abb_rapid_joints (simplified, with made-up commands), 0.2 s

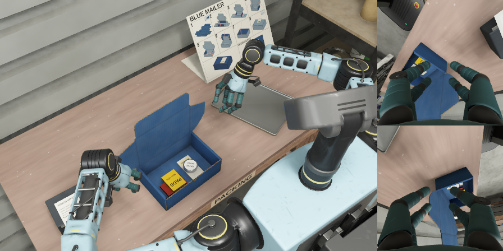R joints 78 47 -80 88 100 -73 -125, 534 -143 201, 4 43 -90, -96 27 9, 36, tips 19 -26 131, 19 26 131, -19 26 131, -19 -25 131. L joints 72 80 -77 116 95 -70 -99, 442 285 190, 15 -30 -94, 68 72 -12, 36, tips 19 26 131, 19 -26 131, -19 -26 131, -19 26 131. Torso joints 746. Base. Camera -154 451 1193, 53 -34 -78, -55 -84 0
T_ROB_R: MoveAbsJ [78.5,46.8,-80.1,88.5,100.5,-73.0,-124.8], v10, fine, tool0;
T_ROB_R: g_MoveTo 35.8;
T_ROB_R: Set_thumb [19.0,-25.8,130.8];
T_ROB_R: Set_index [18.6,26.2,131.1];
T_ROB_R: Set_middle [-18.6,25.9,131.2];
T_ROB_R: Set_ring [-18.6,-25.5,131.3];
T_ROB_L: MoveAbsJ [71.9,80.5,-77.0,115.8,94.9,-69.6,-99.4], v10, fine, tool0;
T_ROB_L: g_MoveTo 35.7;
T_ROB_L: Set_thumb [18.7,26.1,131.2];
T_ROB_L: Set_index [18.6,-25.8,131.1];
T_ROB_L: Set_middle [-18.6,-25.7,131.2];
T_ROB_L: Set_ring [-18.6,25.8,131.2];
Set_torso [746.1];
Set_base [0.0,0.0,0.0];

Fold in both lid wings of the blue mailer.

T_ROB_R: MoveAbsJ [77.6,41.8,-77.3,76.8,104.9,-76.2,-143.7], v300, fine, tool0;
T_ROB_R: g_MoveTo 36.1;
T_ROB_R: Set_thumb [19.0,-26.0,130.8];
T_ROB_R: Set_index [18.6,26.5,131.3];
T_ROB_R: Set_middle [-18.6,26.2,131.3];
T_ROB_R: Set_ring [-18.6,-25.8,131.4];
T_ROB_L: MoveAbsJ [71.5,78.1,-75.5,106.9,101.2,-69.4,-118.8], v200, fine, tool0;
T_ROB_L: g_MoveTo 35.5;
T_ROB_L: Set_thumb [18.7,26.0,131.7];
T_ROB_L: Set_index [18.6,-25.7,131.4];
T_ROB_L: Set_middle [-18.6,-26.1,131.5];
T_ROB_L: Set_ring [-18.6,25.6,131.3];
